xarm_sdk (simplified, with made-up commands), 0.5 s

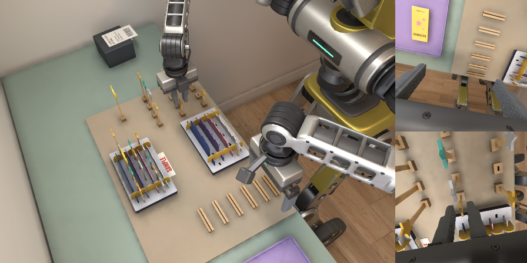R 417 -224 84, 0 0 -100, -100 1 0, 20. L 404 207 221, 0 0 -100, -2 -100 0, 110. Base. Camera 684 481 920, -24 -55 -80, -88 47 -6
right.set_servo_cartesian([416.7, -224.0, 84.2, -179.9, 0.1, -90.4])
right.set_gripper_position(155)
left.set_servo_cartesian([404.2, 206.8, 221.0, 179.9, -0.2, -1.0])
left.set_gripper_position(849)
base.move(0.0, 0.0, 0.0)

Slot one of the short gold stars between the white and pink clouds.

right.set_servo_cartesian([416.7, -224.2, 74.7, -179.8, 0.2, -90.4])
right.set_gripper_position(1)
left.set_servo_cartesian([404.1, 206.9, 221.0, 179.9, -0.2, -1.0])
